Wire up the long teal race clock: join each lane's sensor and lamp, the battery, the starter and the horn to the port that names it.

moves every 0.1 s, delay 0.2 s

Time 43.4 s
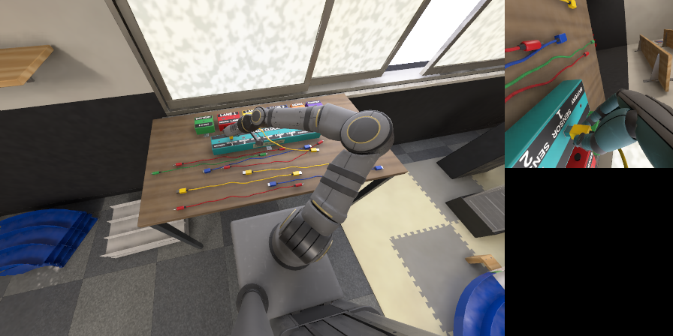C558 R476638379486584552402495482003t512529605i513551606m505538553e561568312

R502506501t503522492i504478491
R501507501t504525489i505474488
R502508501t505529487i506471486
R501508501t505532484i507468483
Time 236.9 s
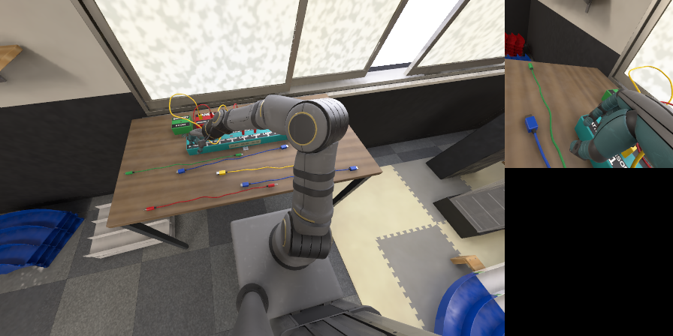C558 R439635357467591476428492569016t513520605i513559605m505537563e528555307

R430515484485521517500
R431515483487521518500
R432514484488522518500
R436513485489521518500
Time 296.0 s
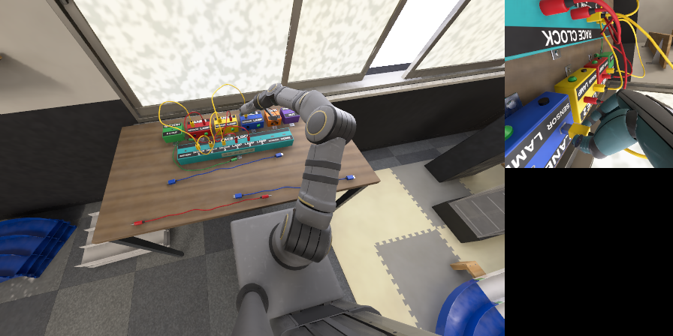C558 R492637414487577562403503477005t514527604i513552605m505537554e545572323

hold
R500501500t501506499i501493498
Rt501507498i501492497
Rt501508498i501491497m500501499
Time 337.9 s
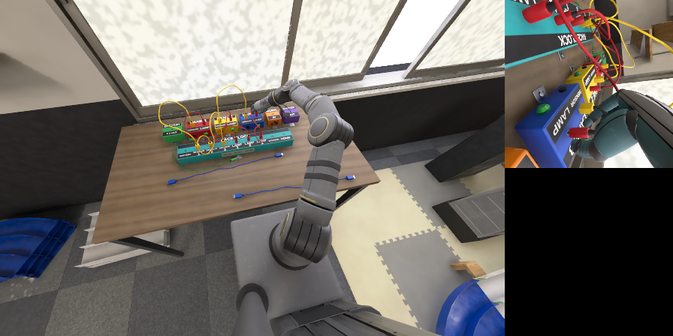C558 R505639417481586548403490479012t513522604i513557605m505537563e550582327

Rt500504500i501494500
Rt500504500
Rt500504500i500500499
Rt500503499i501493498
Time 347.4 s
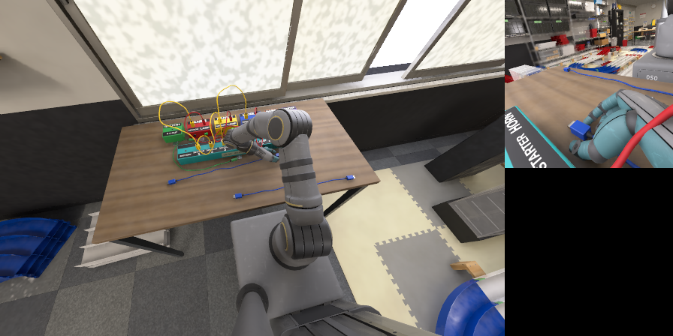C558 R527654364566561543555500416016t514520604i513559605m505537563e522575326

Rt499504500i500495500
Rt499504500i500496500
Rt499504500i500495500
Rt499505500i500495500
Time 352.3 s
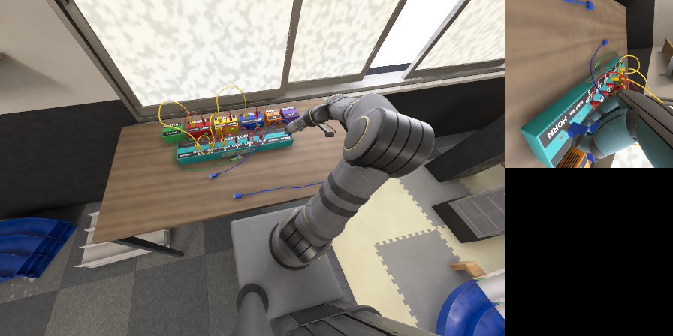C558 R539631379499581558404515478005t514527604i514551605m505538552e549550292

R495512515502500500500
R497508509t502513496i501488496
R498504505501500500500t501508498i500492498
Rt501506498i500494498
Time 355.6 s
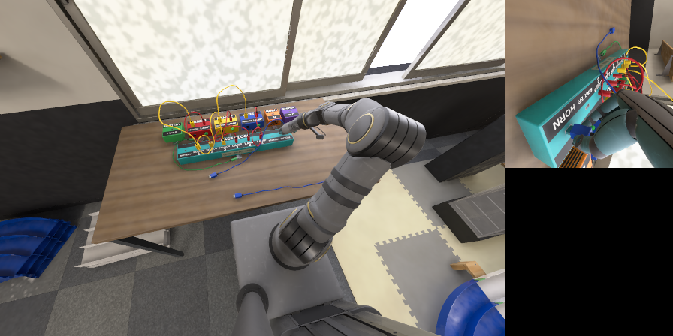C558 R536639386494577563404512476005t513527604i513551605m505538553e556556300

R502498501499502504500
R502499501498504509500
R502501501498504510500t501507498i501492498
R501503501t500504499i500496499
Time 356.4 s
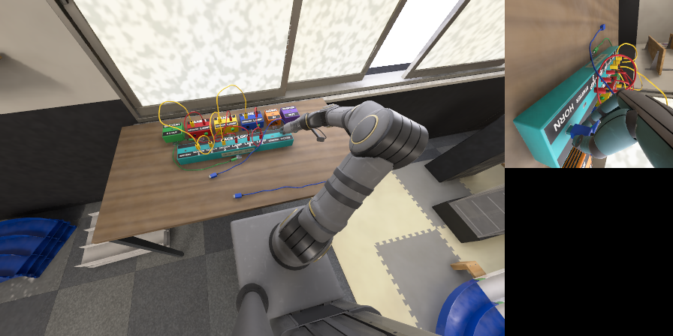C558 R536639387489578562402503480006t513527604i513552605m505538553e558557300

R500501500t501506499i501493498
Rt501507498i501492497
Rt502509498i502491497m500500499
Rt502510497i502490497
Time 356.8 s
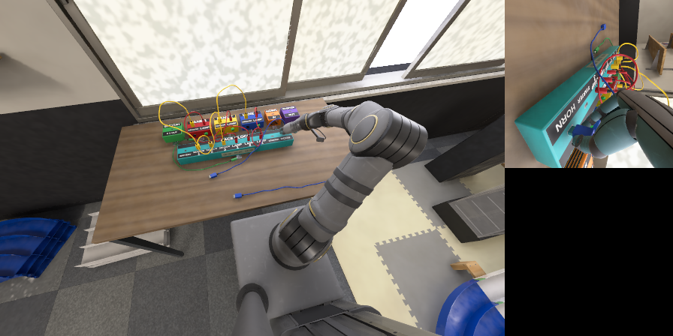C558 R536640387490578562402503480005t513527604i513551605m505538554e558558301

Rt502511496i502489496
R500502501
Rt502511497
R500503501
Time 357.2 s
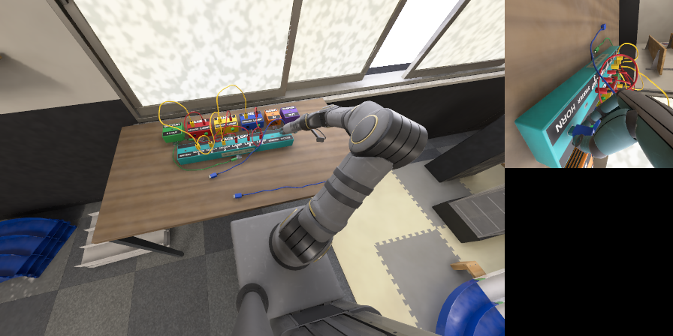C558 R536640387490578562402503480005t514527604i513551605m506538553e558558301

hold
R500503500
R500503500
hold
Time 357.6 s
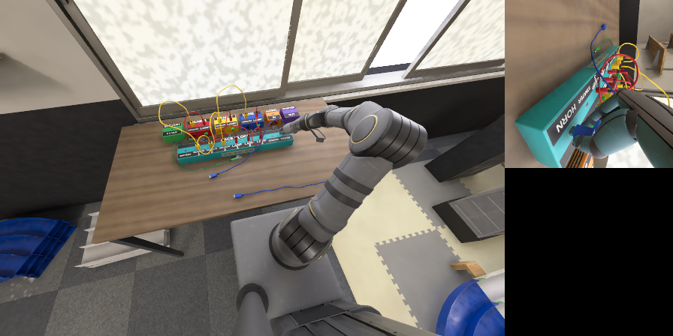C558 R536640387490578562402503480005t513527604i513551605m506538553e558558301

hold
R500502502495500499500
R500502502490501498500
R500501503486501497500
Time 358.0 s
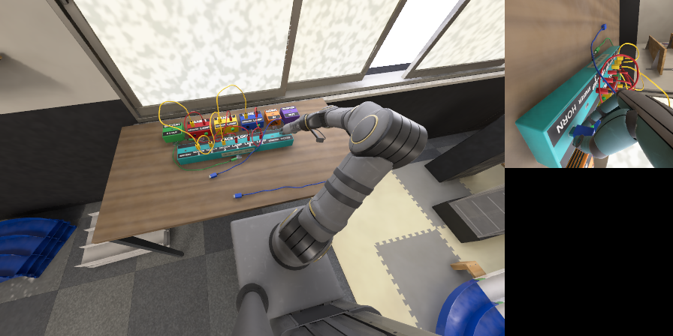C558 R536640387490578562402503480005t512527604i513551605m506538553e558558301

R500501503485501497500
R500502502489500497500
Rt504511497
hold
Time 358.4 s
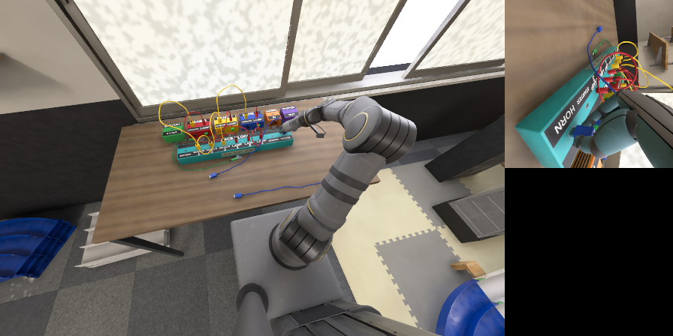C558 R536640387492587550402503480005t512527604i513551605m506538553e556559304

hold
R501502500502500504500t505515495i502486495
R502503499505501507500t506525489i505476489m500500501
R503503498507501510500t507533482i507469482
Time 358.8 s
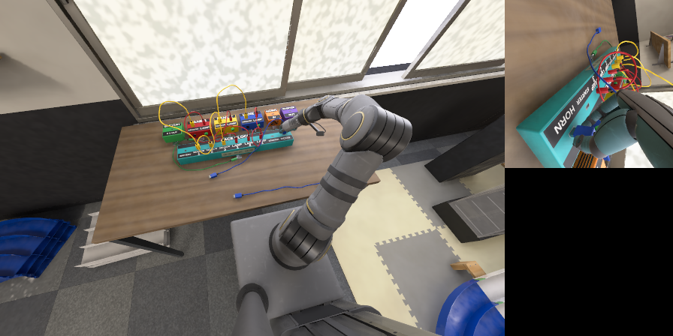C558 R536640387493588547402503480005t512527604i513551605m506538553e556559305

R503503498507501510500t507533482
R502504499504501508500i507468481m500500499
R501505500502501506500
R501506500500502504500
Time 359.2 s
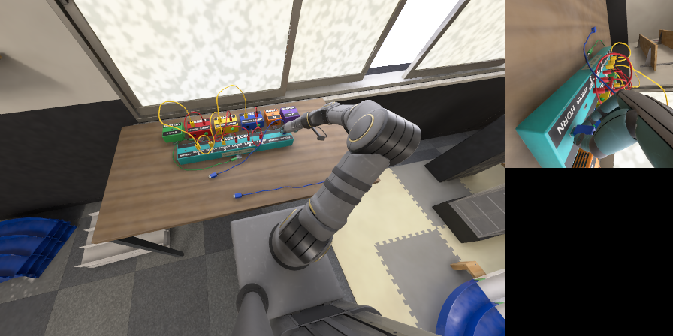C558 R537640386485583554402494481003t513529604i513551605m506538554e559560304

R501506500
R501507500499502502500
R501507501
hold
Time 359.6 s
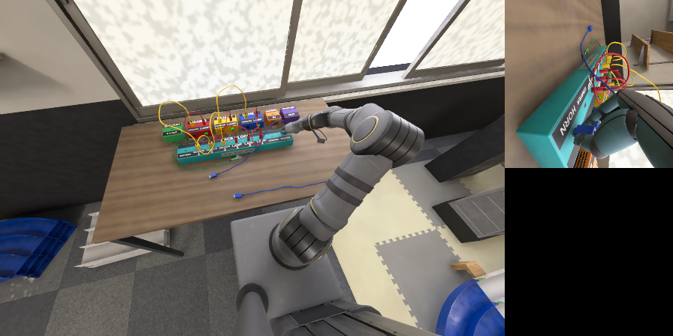C558 R537641386482582555402490482003t513529604i513551605m506538553e561561304

hold
R499506503495498496500
R498505504491495492500
R498507505
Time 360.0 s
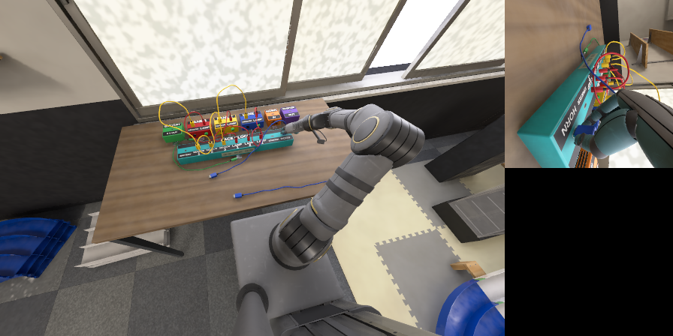C558 R537641386481582555402489483003t512529603i513551605m506538553e562561304

R499507503495498497500
R500508501498501501500
R500509501498502502500
R500510502
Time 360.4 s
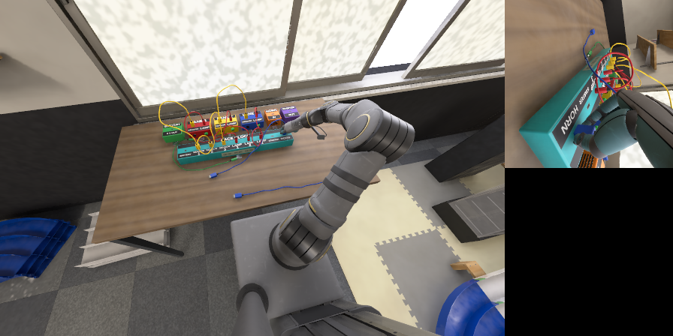C558 R537642387484586548402493480003t513529604i513551605m506538553e559562307

R500511502t505532483
R500511502
hold
hold
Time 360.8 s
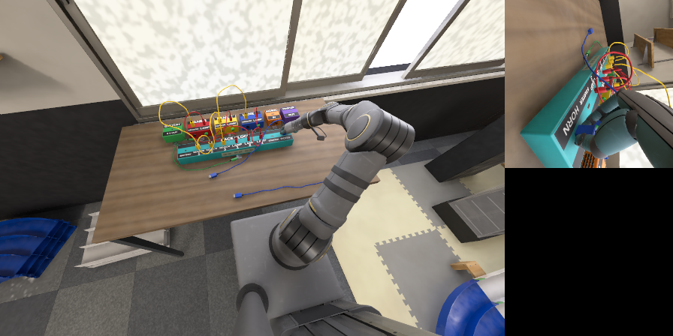C558 R537643387484587547402491482002t511530603i513551605m506538553e560562307

R500505502t505524488i505474487
R500500501t502509497i502490497
R500499500t500499500i500501500
Rt500499500
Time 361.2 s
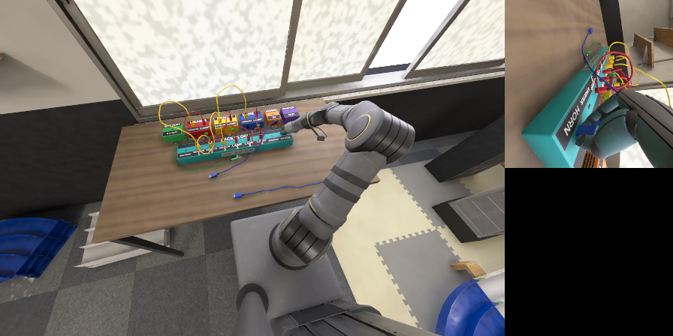C558 R537643387484587547402491482002t510530603i513552605m506538553e560562307

Rt500498500i500501500
Rt500498500i500501500
Rt501493500i500505500m500500501
Rt502492501i500506500m500499505
Rt502494501i500503500m500498506
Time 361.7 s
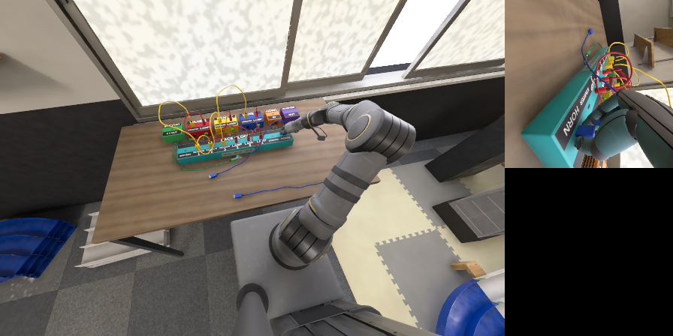C558 R537642386484587547402492482007t510527603i513555605m506538553e560562306

R500500500t502496501m500499506
R501498498t503496501m500500505
R502493494
R504481487t503497501
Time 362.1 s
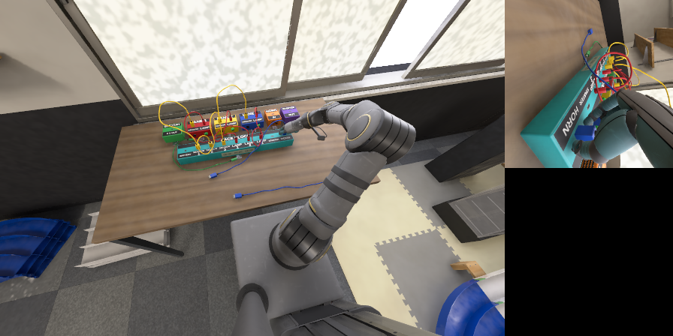C558 R537642386484587547402492482014t511522604i513559605m506536559e560562306

R506469480t501499500
R506460474t499501500
R506457472t499502500
R504459476m500500501
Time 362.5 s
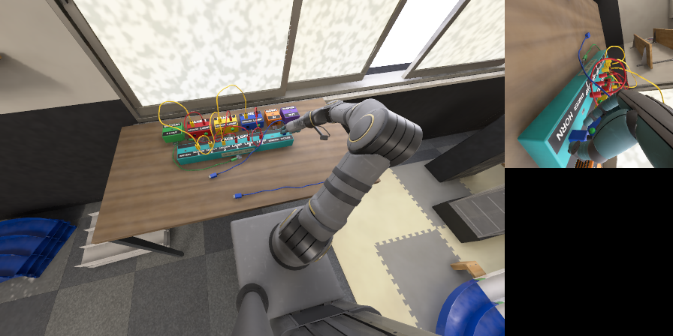C558 R538637382484587547402492482017t514518605i513559605m506536562e558558302

R503465482
R501477490
R501489496
hold
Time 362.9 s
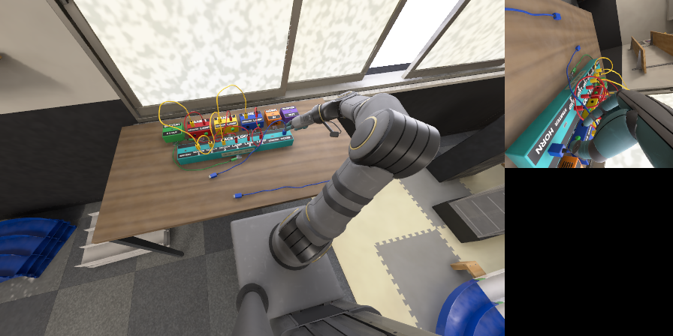C558 R540623374484587547402492482015t513520605i513559605m506536562e551551292

hold
hold
B499499500
B492495500
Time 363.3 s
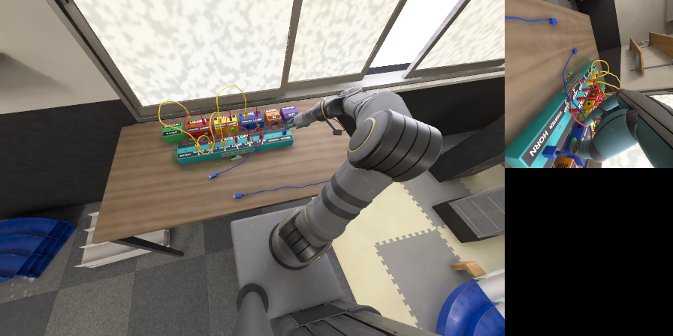C558 R540621373484587547402492482015t513520605i513559605m506536562e550550290

B481487500
B473481499
B474481499
B484488499
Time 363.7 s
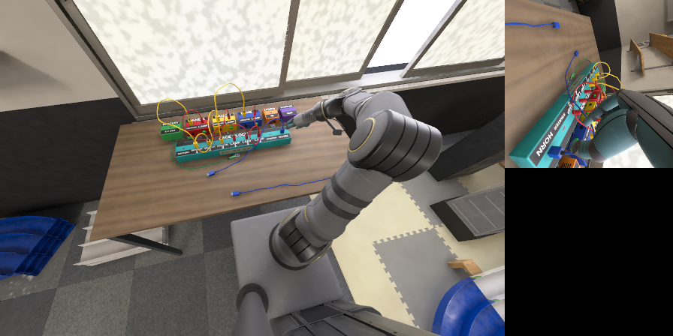C558 R540621373484587547402492482015t513520605i513559605m506536562e550550291

B494492500
B500485500
B501471500
B500457499
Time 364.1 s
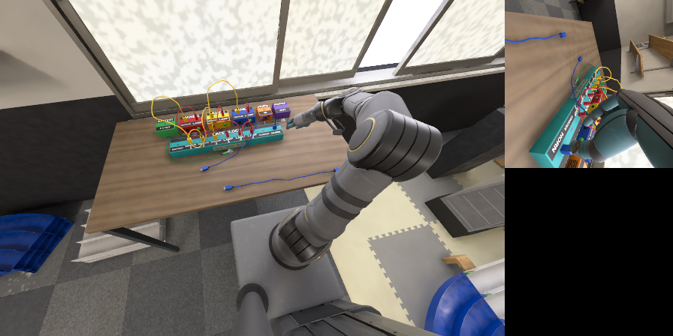C558 R540620373484587547402492482015t513520605i513559605m506536562e550550291

B500447499
B500439499
B500435500
B500434500
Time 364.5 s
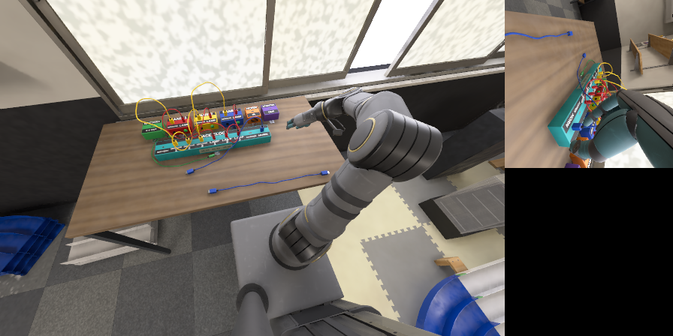C558 R540620373484587547402492482015t513520605i513559605m506536562e548550290

B501438499
B501444499
B500454499
B500466500
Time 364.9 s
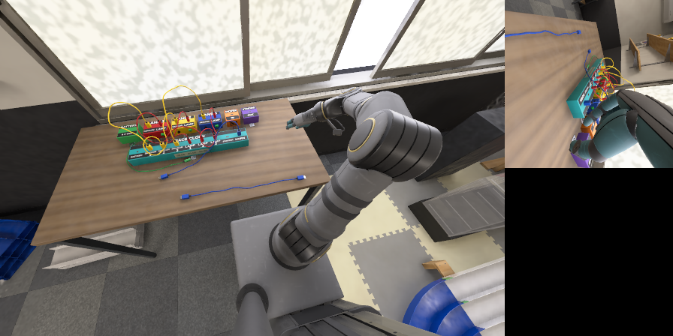C558 R540621373484587547402491482015t513520605i513559605m506536562e547550290

B500480500
hold
hold
hold
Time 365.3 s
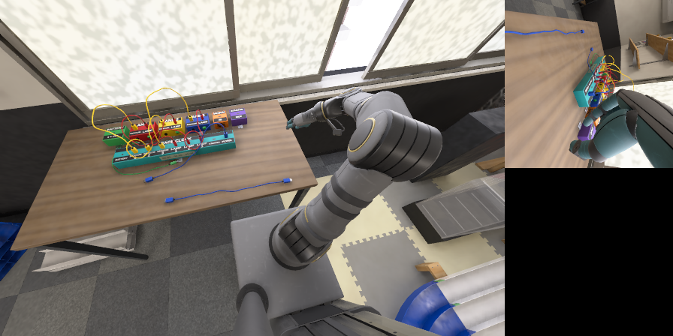C558 R540621373484587547402491482015t513520605i513559605m506536562e549550290

hold
hold
R490500494493503499500
R478501487486505497500
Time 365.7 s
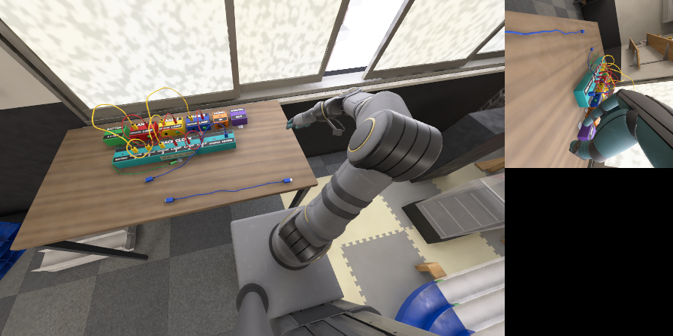C558 R540621373484587547402492482015t513520605i513559605m506536562e550550291

R463502479477509496500
R455504474472511496500
R450505471468513497500
R448505470467514499500
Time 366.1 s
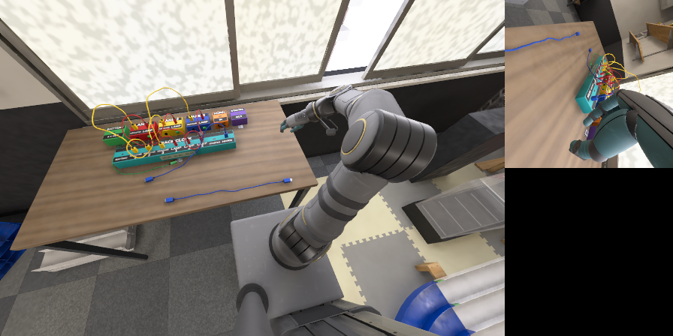C558 R532621368489594532401492490015t513520605i513559605m506536562e546548289

R446505470466515501500
R445506470466515502500
R443506471467516504500
R441507472468516505500
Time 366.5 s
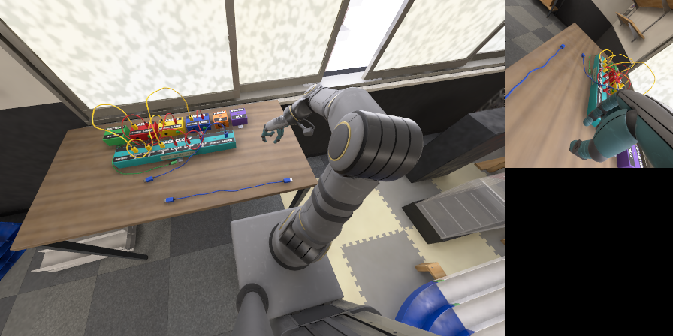C558 R514623356493600495401493509015t513520605i513559605m506536562e540547288

R437508474469517507500
R434509475470518508500
R431509478473520510500
R429509480475521510500
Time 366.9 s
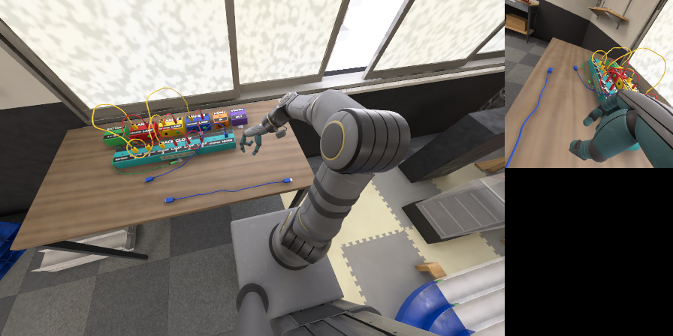C558 R493626346483591461405495530015t513520605i513559605m506536562e538547291

R427509483478522511500
R426509486481522511500
R425509491485522510500e497511523
R425510494488522509500
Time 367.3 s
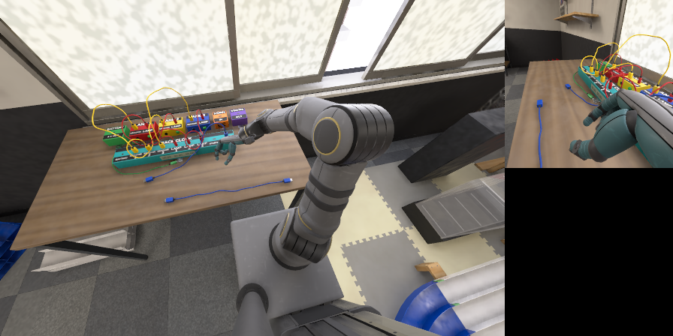C558 R468628338462573444415497553015t513520605i513559605m506536562e537549296

R425511498491522508500
R426514500493522507500
R429517503495522505500e477526537
R432522503496520503500e458522525
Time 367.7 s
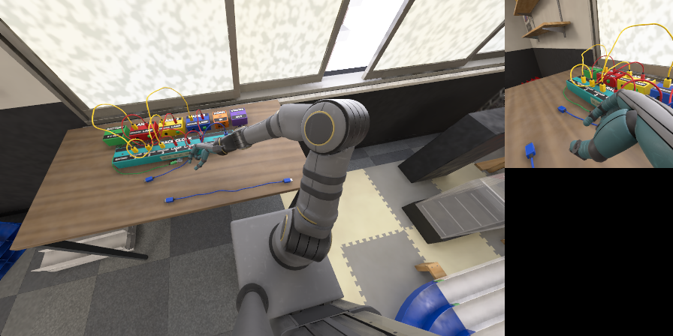C558 R442631336441560446431498573015t513520605i513559605m506536563e535554305

R438525504497519502500e442517511
R443527505498517502500
R454524506499515501500
R465520506500511501500
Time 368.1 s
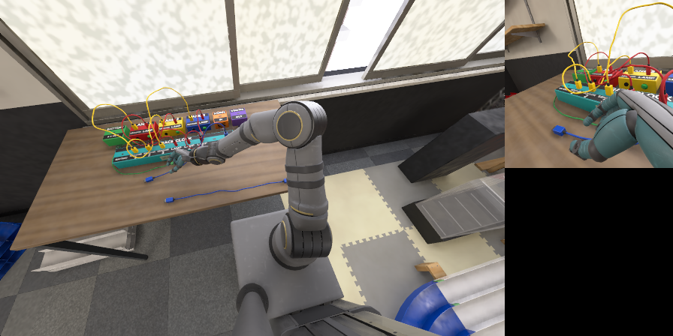C558 R418638337428554457449500586015t513520605i513559605m506536563e524562315

R480513504501507500500
hold
hold
hold
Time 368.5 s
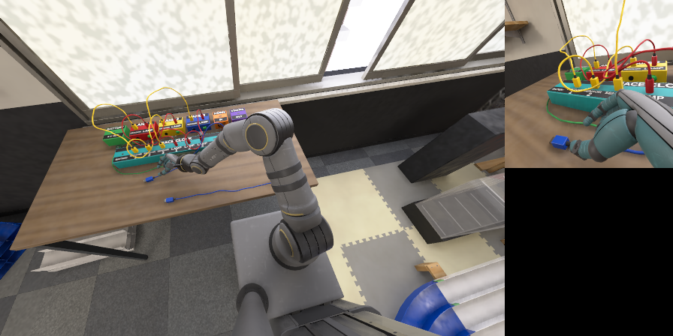C558 R407645339423553465459501591015t513520605i513559605m506536563e508567315

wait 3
R501499501
R501499502
hold
hold
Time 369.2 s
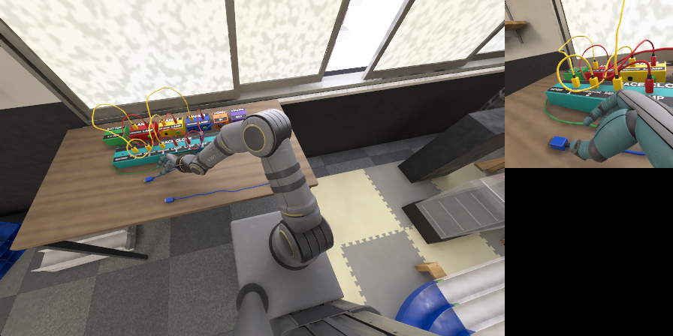C558 R406645339422553466460500592015t513520605i513559605m506536563e507567314

hold
R494503497t500502500i500498500
R487507494500499500500t500505499i500495499m500500499
R479513491500498500500t500502500i500498500m499500500
R476516490t500505499i500495499
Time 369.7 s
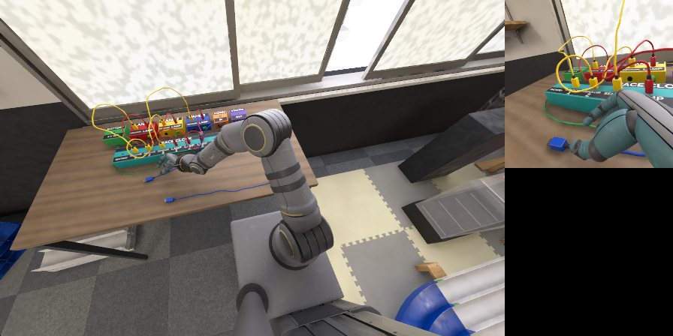C558 R406645339422553466460500592015t513520605i513558605m506536563e507567314

R478517491500498500500t500499500i500501500
R481516492
R487513495e489515504
R492510496e493511503
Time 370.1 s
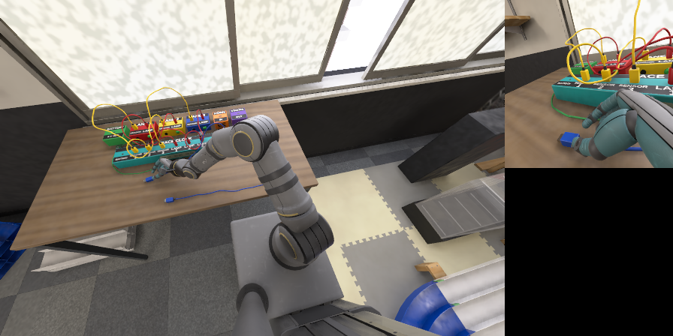C558 R398650336423553464458500591008t513525604i513554605m505536562e500572314

R496505498e496507502
R499502499e498503500
Re499501500
Rt499502500i499499500
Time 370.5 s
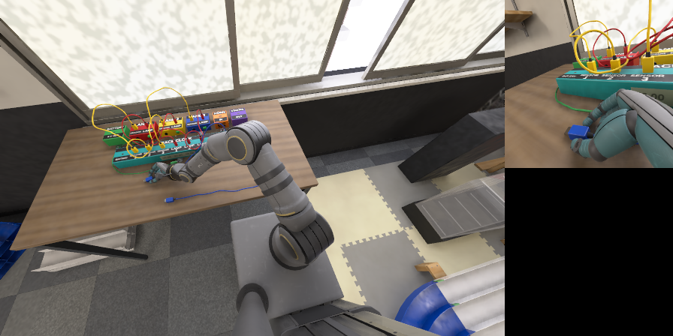C558 R394654334423553464457500590012t513522604i513556605m505536562e497576315

Rt499504500i500497500
Ri500496500
Rt499504500i500496500
Rt499504500i500496500
Rt499504500i500496500
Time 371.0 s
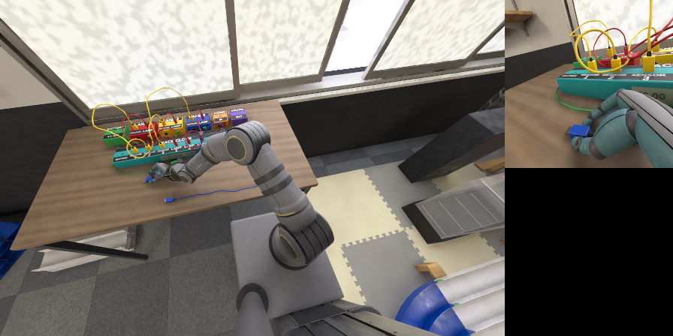C558 R394654334423553464457500591008t514525604i513555605m505536562e497576315

Rt499501500i500499500
Rt500507498i501493498m501500499
Rt500513495i502488495m501500497
Rt500516494i502484494
R501498500t500513496i502488496m500500497
R501488500t500507498i501493498m500500497e501491494
R501476501t500506498i501495498e502482487
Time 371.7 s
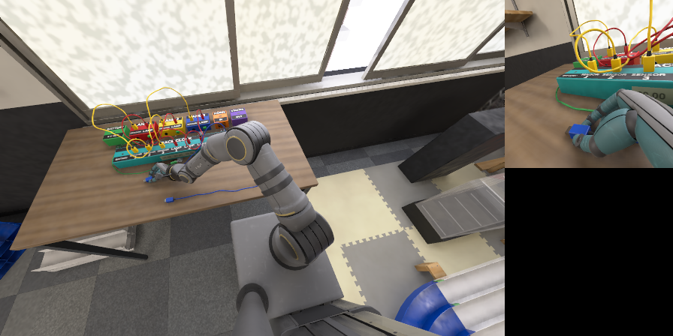C558 R394654334423553464457500590004t514528604i513551605m506536560e497576315

R500465501m500500497e503476482
R501464501i501494498e504476480
R501474500m500500497e503483485
R501486500e501491492
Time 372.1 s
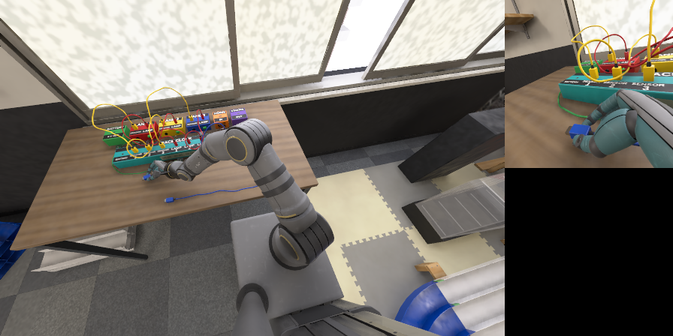C558 R394648334423553464457500590004t513528604i513552605m506537557e497572312

Re500498498
hold
hold
hold
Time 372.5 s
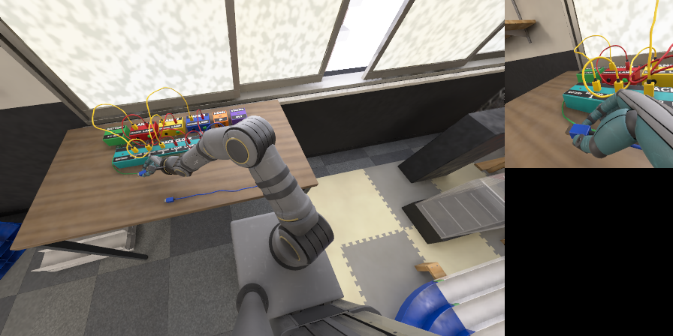C558 R394642334423553464457500590004t513528604i513552605m506537554e498567308

hold
R515496500500495500500
R530493499501489498500
R546490499502484497500
R554488499503481495500t501508498i501492498m500501499
R558487500504479495500t501509497i501490497e557491515
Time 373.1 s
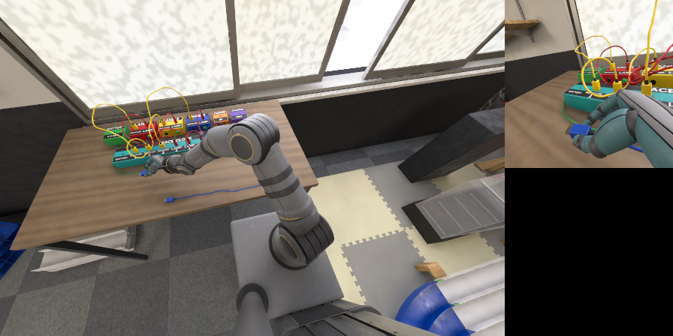C558 R398641334425554461453500588004t513528604i513552605m506537554e502566310

R559487502506478494500t501511497i501489497e546486501
R560487503507477493500t501512496i502488496
R563488506510475490500t501514495i502486495
R566487509513474487500
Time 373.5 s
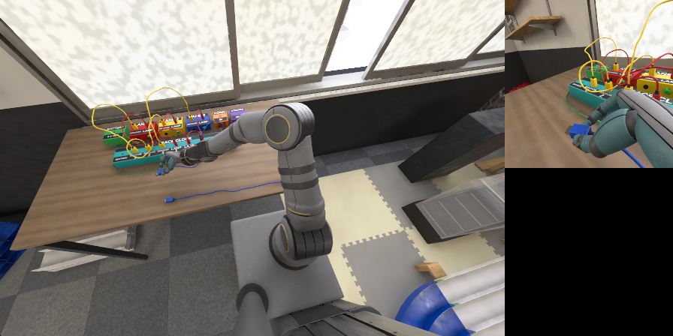C558 R416637333439560448435499576004t514528604i513552605m506537553e520562315

R567487514517474486500t501514495
R565486518520475486500
R560486522523476487500
R555486524526478488500
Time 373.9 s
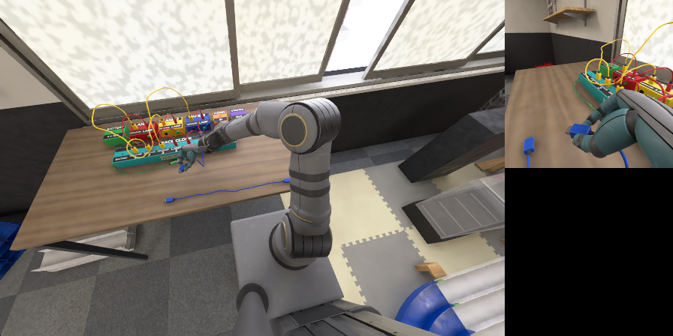C558 R438633336462574444416498555004t514529604i513552605m506537553e525555306

R550487527528479489500
R547488528529480490500
R545489530531481492500
R543490530532482494500
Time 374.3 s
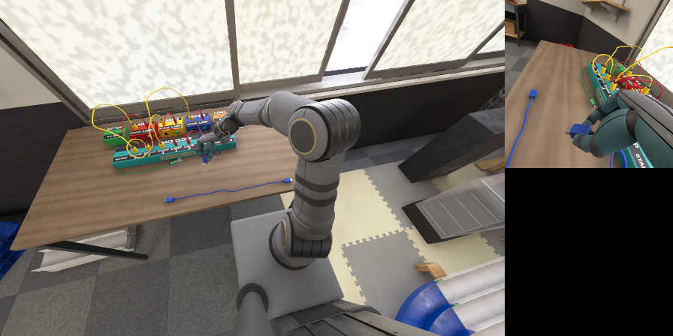C558 R458629344486592462405498531004t514529604i513552605m506537553e528550299

R541490530532483496500
R539491531532484497500t501512496
R537492532532484499500t500507498i501491498
R536493533532485500500t500505499i501494499
